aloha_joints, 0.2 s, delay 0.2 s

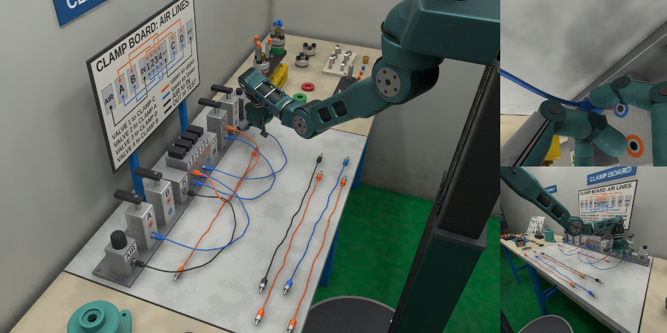R joints 28 39 59 -23 -102 -31, 565 -310 38, 43 -27 -86, 90 16 40, 24, tips 0 29 105, 14 8 136, -14 8 136. Torso joints 720. Base. Camera 29 923 973, 31 -71 -64, -92 -40 0
[0.485, 0.689, 1.024, -0.407, -1.779, -0.547, 0.16, 0.000, 0.029, 0.105, 0.014, 0.008, 0.136, -0.014, 0.008, 0.136, 0.720, 0.000, 0.000, 0.000]

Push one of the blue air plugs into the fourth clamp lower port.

[0.479, 0.705, 0.991, -0.406, -1.763, -0.542, 0.06, 0.000, 0.029, 0.105, 0.004, 0.003, 0.129, -0.005, 0.003, 0.130, 0.720, 0.000, 0.000, 0.000]
